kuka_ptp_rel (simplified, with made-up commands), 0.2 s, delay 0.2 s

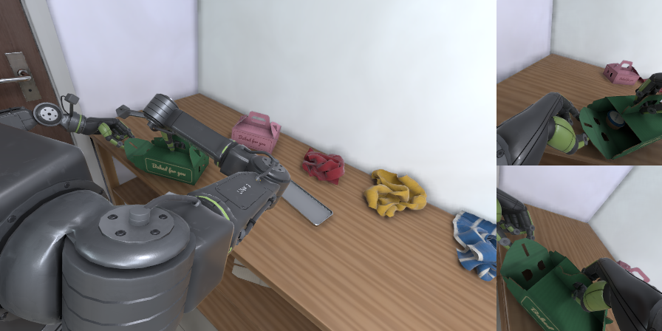R joints 68 15 -74 97 -147 80 -119, 529 43 85, 10 3 -99, 96 27 10, 0, tips 17 42 123, 23 55 125, 6 51 125, -13 49 122, -27 50 109. L joints 27 56 -35 98 87 -36 31, 524 211 50, 3 -77 -64, -100 -3 0, 12, tips 15 -27 124, 16 -66 125, 6 -44 74, -10 -40 66, -22 -39 60. Torso joints 369. Base. Camera -42 -320 540, 78 15 -61, 28 -95 12

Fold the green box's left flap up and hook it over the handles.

L: PTP_REL {A1 0.43, A2 -1.33, A3 -0.25, A4 1.08, A5 1.82, A6 1.72, A7 1.57}
L: GRIP(12.9)
